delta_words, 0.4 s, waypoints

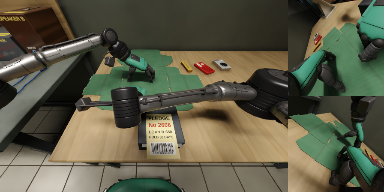R -49 331 231, 0 99 12, 0 -12 99, 29, tips 17 16 107, 16 77 108, 6 43 74, -10 40 66, -21 39 59. L -18 318 376, 3 100 8, -100 3 0, 96, tips 12 12 123, 20 -102 125, 3 -104 124, -12 -104 122, -28 -102 103. Base. Head 0 30. Camera 332, 0 76 65, 100 0 0

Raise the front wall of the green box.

R up 2 away 8 tipnear 1 tipleft 1 close 15t499505497i500500500m500500500r500500500l500500500 L left 1 down 22 tipnear 2 tipleft 1 close 11t503496501i501501501m501501502r500500500 B500500500 E498498
